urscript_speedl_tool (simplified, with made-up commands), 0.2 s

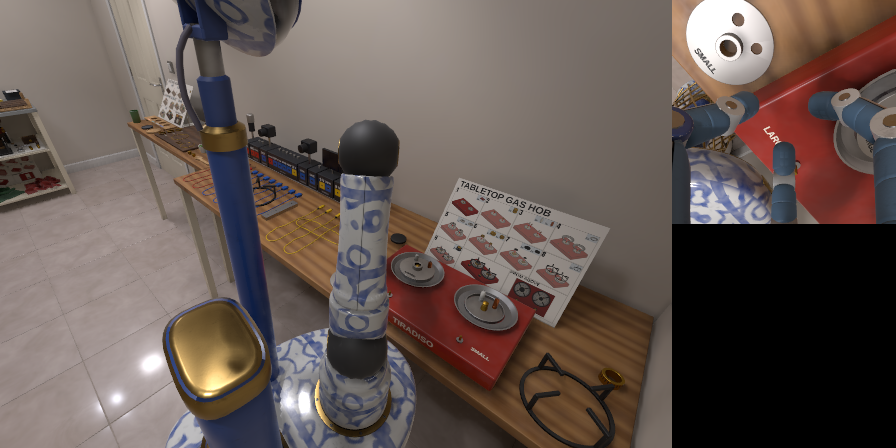R 107 593 757, 3 100 0, 97 -2 -24, 40, tips 0 -28 146, 24 14 146, -25 14 147. Base. Camera 731, 1 56 83, 100 -1 0

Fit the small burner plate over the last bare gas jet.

speedl(in_tool([-0.030, -0.201, 0.111, -0.06, -0.07, 0.00]), a=5)
rq_move(183)
set_thumb([0.000, 0.000, 0.000])
set_index([0.000, 0.000, 0.000])
set_middle([0.000, 0.000, 0.000])
set_base([0.000, 0.000, 0.00])
